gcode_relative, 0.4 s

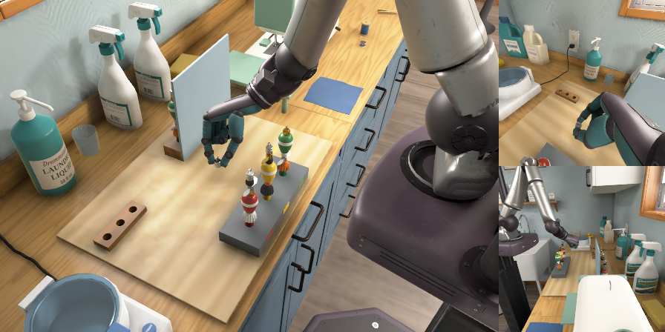R 428 133 1034, -16 47 -87, 94 33 0, 2, tips 16 34 124, 16 58 126, 6 44 66, -10 41 59, -21 40 54. Base. Camera 11 580 1608, 43 -57 -70, -79 -61 0

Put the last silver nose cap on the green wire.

G91 G1 X-24.0 Y-83.7 Z31.6 A-0.2 B0.1 C-4.7 S0.0
